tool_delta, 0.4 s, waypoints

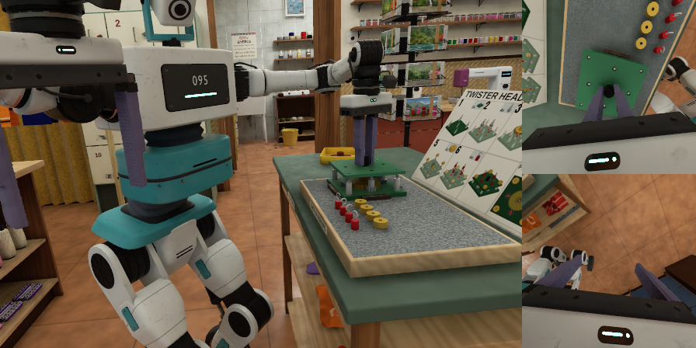R -208 115 361, 0 100 0, -57 0 -82, 128. L 255 220 842, 0 100 0, -89 0 -45, 23. Base. Camera 333, -2 28 96, 100 6 0

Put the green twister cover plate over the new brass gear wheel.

R499500500 L500500513501500500477 B500500500
